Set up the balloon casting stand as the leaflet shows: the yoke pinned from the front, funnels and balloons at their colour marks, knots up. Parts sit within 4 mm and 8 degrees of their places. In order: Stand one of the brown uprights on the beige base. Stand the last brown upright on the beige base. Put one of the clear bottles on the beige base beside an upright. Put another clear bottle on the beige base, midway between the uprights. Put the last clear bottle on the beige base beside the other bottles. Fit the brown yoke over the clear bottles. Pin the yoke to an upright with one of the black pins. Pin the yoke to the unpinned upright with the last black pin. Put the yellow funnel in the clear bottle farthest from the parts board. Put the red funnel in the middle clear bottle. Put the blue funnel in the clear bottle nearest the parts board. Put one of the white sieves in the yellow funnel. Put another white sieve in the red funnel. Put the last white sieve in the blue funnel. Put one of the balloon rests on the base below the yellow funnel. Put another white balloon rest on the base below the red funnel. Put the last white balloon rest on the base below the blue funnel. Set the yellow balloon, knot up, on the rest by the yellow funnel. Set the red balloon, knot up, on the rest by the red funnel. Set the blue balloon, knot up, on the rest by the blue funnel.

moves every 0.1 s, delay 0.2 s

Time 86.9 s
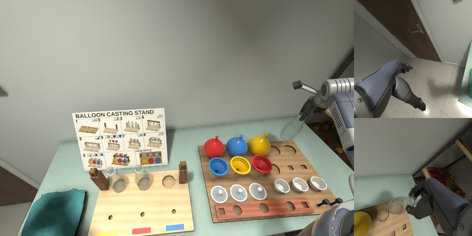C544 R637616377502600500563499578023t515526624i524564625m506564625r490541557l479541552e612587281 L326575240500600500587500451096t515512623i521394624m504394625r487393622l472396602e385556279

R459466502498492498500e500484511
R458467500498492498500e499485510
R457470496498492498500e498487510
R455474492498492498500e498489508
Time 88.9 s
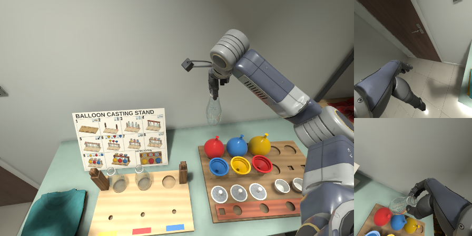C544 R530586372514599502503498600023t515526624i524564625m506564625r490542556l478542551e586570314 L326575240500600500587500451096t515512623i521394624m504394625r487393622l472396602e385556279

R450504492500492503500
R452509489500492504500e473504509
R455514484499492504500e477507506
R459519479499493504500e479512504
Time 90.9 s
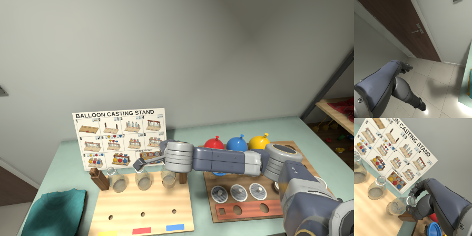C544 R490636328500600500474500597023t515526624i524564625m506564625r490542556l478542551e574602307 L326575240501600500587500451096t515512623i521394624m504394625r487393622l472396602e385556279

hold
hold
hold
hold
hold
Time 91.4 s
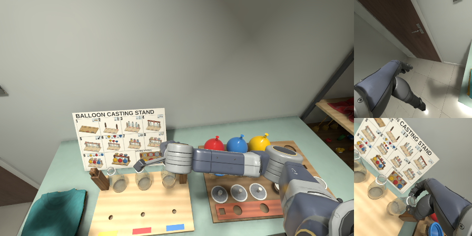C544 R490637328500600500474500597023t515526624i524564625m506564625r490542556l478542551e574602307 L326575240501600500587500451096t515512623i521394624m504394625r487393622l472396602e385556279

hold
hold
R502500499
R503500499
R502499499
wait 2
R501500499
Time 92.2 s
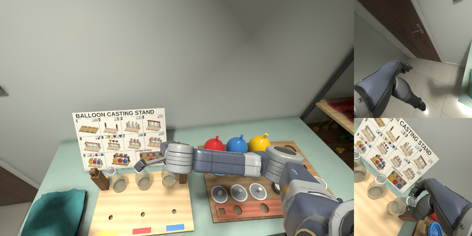C544 R491637328500600500474500597023t515526624i524564625m506564625r490542556l478542551e575602307 L326575240501600500587500451096t515512623i521394624m504394625r487393622l472396602e385556279

R501502499
R501504499
R501505499
R501506498
R501506498501500500500
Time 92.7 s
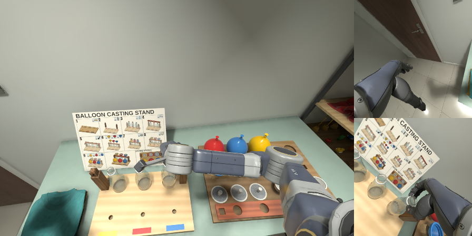C544 R491638328500600500474500597023t515526624i524564625m506564625r490542556l478542551e575603306 L326575240501600500587500451096t515512623i521394624m504394625r487393622l472396602e385556279

R501505499
R501505500
R501505500
R501505499
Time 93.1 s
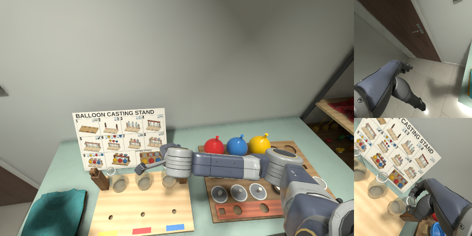C544 R490641328501600500474500597023t515526624i524564625m506564625r490542556l478542551e575604305 L326575240501600500587500451096t515512623i521394624m504394625r487393622l472396602e385556279

R501505499
R501505499
R502505499
Re501498501
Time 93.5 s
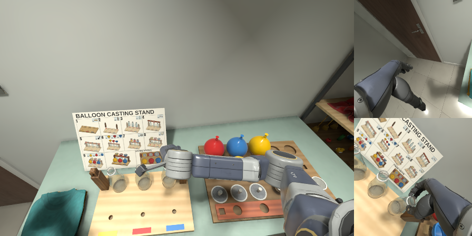C544 R490643328501600500474500597023t515526624i524564625m506564625r490542556l478542551e575605304 L326575240501600500587500451096t515512623i521394624m504394625r487393622l472396602e385556279

R501500499
hold
hold
Rt501515496i499493497m500492497r500501499
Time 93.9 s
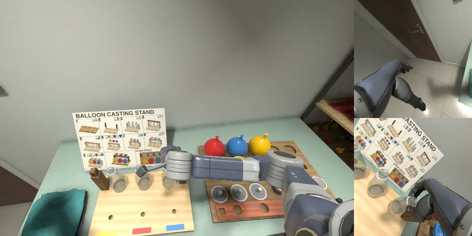C544 R491644328501600501474500597023t515526624i524564625m506564625r490542556l478542551e576605304 L326575240501600500587500451096t515512623i521394624m504394625r487393622l472396602e385556280

Rt500506499i499497499m500497499r500501500
Rt500499500i500501500m500501500r500499500
Rt500498500i500502500m500502500r500499500
Rt500497500i500503500m500503500
Rt500496500i500504500m500504500
Rt500490500i500512500m500512500r500499504l500500502
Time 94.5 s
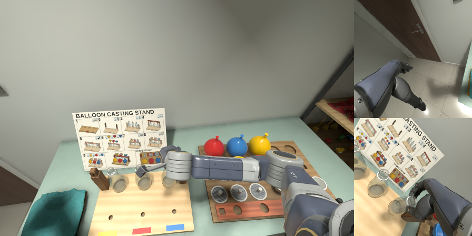C544 R491644328501600500474500597028t515524624i524566625m506566625r490541556l478542551e576605304 L326575240501600500587500451096t515512623i521394624m504394625r487393622l472396602e385556279

Rt500483500i500519500m500519500l501498505
Ri500517500m500517500r500499507l500499503
Rl501498505
Rr500500504
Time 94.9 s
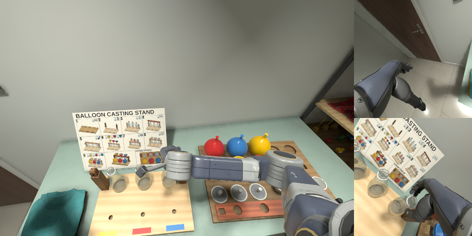C544 R491644328501600500474500597057t515510625i524582625m506582626r490540560l478541554e576605304 L326575240501600500587500451096t515512623i521394624m504394625r487393622l472396602e385556279

Rr500500502
Rr500500502l500500502
hold
R501499499
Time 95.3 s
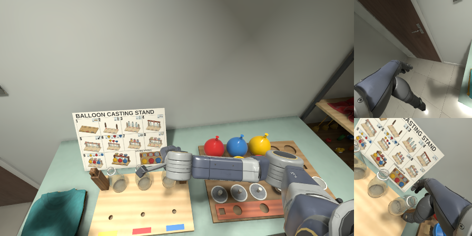C544 R491644328501600500474500597068t515505624i524588625m506588626r490540566l479539559e576605304 L326575240501600500587500451096t515512623i521394624m504394625r487393622l472396602e385556279

R501492499
R501483499
R503479500
R507479500500499500500
R516478502500498500500e514489501
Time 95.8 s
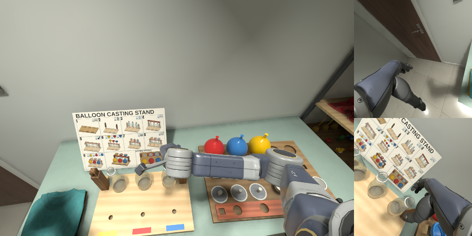C544 R491638328500600500474500597068t515505624i524588625m506588626r490540566l479539559e575603306 L326575240501600500587500451096t515512623i521394624m504394625r487393622l472396602e385556279

R525478505500497500500e525487497
R534482509500496500500e534489489
R540487511500495500500e541492479
R543499512500494500500e543496469
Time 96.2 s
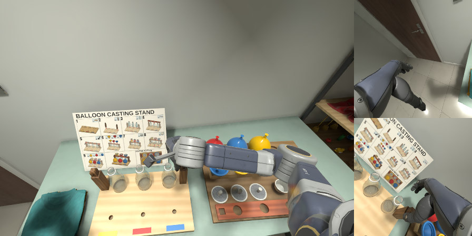C544 R501630331500600501470500595068t515505624i524588625m506588626r490540566l479539559e585599304 L326575240501600500587500451096t515512623i521394624m504394625r487393622l472396602e386556279

R543513512500494500500e542499462
R539524510499494500500e535502460
R534528508500495500500e526502462
R526526505500496500500
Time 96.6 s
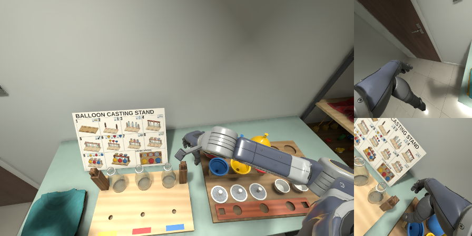C544 R518634336501600500461500592068t515505624i524588625m506588626r490540566l479539559e602598288 L326575240501600500587500451096t515512623i521394624m504394625r487393622l472396602e385556279

R520522503500497500500
R514516502500498501500
R510512502
R508508501500499500500
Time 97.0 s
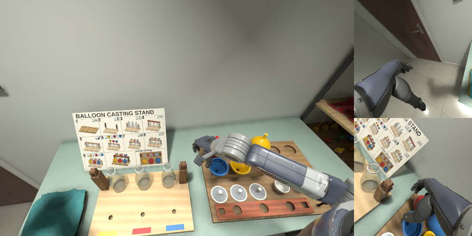C544 R527644338500600500457500590068t515505624i524588625m506588626r490540566l479539559e608599277 L326575240501600500587500451096t515512623i521394624m504394625r487393622l472396602e385556280

R506506500
R504504500
R503503500
hold
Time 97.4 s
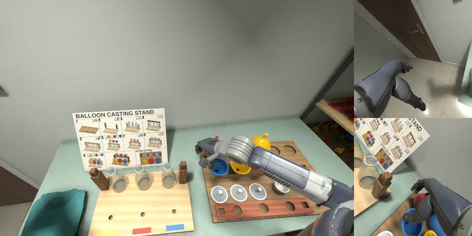C544 R530647339500600500456500590068t515505624i524588625m506588626r490540566l479539559e609599275 L326575240501600500587500451096t515512623i521394624m504394625r487393622l472396602e385556280

hold
hold
B500500497
B498501487
B495503473
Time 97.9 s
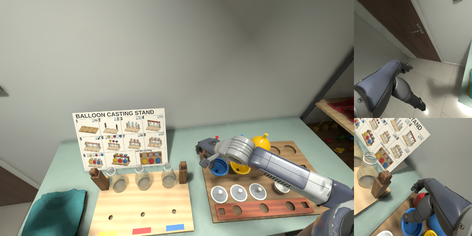C544 R530648339500600500456500590068t515505624i524588625m506588626r490540566l479539559e609599275 L326575240501600500587500451096t515512623i521394624m504394625r487393622l472396602e385556280

B493504458
B492505446
B491506437
B489507432
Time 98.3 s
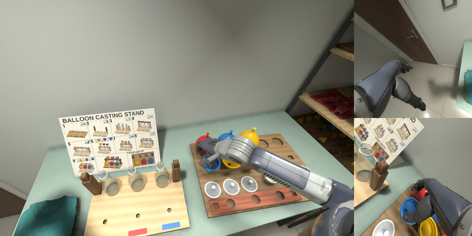C544 R530648339500600500456500590068t515505624i524588625m506588626r490540566l479539559e610599275 L326575240501600500587500451096t515512623i521394624m504394625r487393622l472396602e385556279

B489507430
B490507432
B490507437
B491506445
